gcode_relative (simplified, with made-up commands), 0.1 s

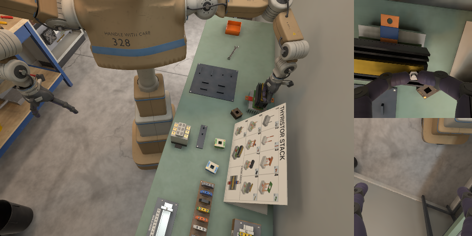R 314 -352 290, 0 0 -100, 0 100 0, 126, tips 0 -74 146, 0 74 147. L 230 610 124, 0 0 -100, 97 -23 0, 8, tips 0 13 132, 0 -12 132. Base. Camera 773 87 918, -51 6 -86, 12 99 -1

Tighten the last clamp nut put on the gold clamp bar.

T2 G91 G1 X0.0 Y0.0 Z0.0 A0.0 B0.0 C0.0 S0.0
